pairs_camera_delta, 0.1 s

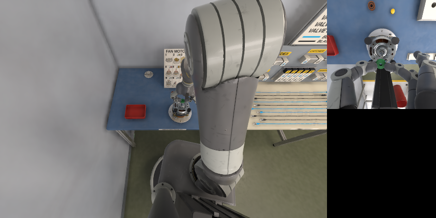R 123 -52 803, 0 47 88, 100 5 -2, 17, tips 0 -23 158, 30 94 176, 0 17 160, -30 96 176. Base. Camera 873, 0 -47 -88

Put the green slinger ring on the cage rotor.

position x=+3 y=-2 z=+15 rotation rx=+0.3 ry=-0.4 rz=+0.3 grip=-15 thumb thumb_x=+0 thumb_y=+5 thumb_z=-2 index index_x=+0 index_y=+0 index_z=+0 middle middle_x=+0 middle_y=-7 middle_z=-3 ring ring_x=+0 ring_y=+0 ring_z=+0 | base forward=+0 left=+0 turn_left=+0.0
